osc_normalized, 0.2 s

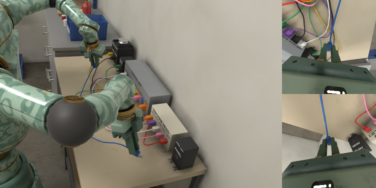R 469 -329 104, 22 -29 -93, 78 63 -1, 14. L 466 254 111, 20 25 -95, -79 61 0, 14. Base. Camera 210 -870 705, 36 76 -54, 93 -35 12

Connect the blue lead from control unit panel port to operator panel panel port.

[0.100, -0.068, 0.029, 0.013, -0.003, 0.218, 0.99, 0.092, -0.220, 0.018, 0.004, -0.011, -0.215, 1.00, 0.000, 0.000, 0.000]
